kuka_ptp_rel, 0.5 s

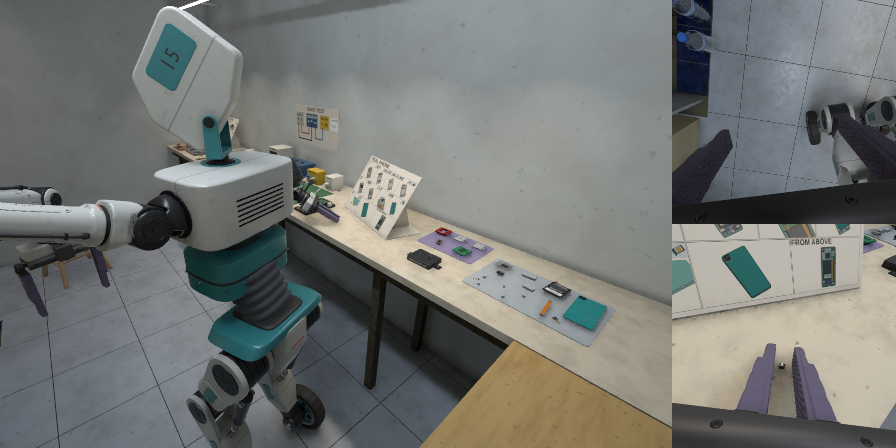R joints 54 -3 92 99 72 64 70, 89 -643 823, -76 -38 -52, -44 90 -1, 21. L joints -5 112 4 138 104 -73 48, 288 328 915, 0 0 -100, 0 -100 0, 128. Torso joints 317. Base. Camera -619 566 1446, 46 -78 -42, -86 -52 2

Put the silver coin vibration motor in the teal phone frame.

R: PTP_REL {A1 -0.38, A2 0.33, A3 0.42, A4 -0.81, A5 0.29, A6 0.09, A7 0.63}
L: PTP_REL {A1 0.06, A2 -0.01, A3 -0.04, A4 0.03, A5 -0.01, A6 -0.01, A7 0.01}
